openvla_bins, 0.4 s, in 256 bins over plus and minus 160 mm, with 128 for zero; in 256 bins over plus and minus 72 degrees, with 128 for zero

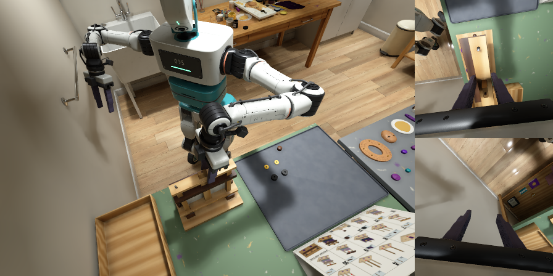R -497 -150 951, -9 80 59, 88 34 -33, 66. L 2 119 655, -6 63 77, 40 72 -56, 41. Base. Camera 906, -8 -58 -81

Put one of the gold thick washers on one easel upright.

128 128 128 128 128 128 132 128 123 121 128 128 128 100 128 128 128
